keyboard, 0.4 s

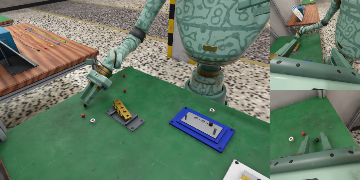R -238 446 587, -60 55 -58, -69 0 73, 33. L 309 115 516, -68 40 62, 73 30 61, 110. Camera 489, -4 58 82, 100 6 0

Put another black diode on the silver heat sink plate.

R> a4 f14 s1
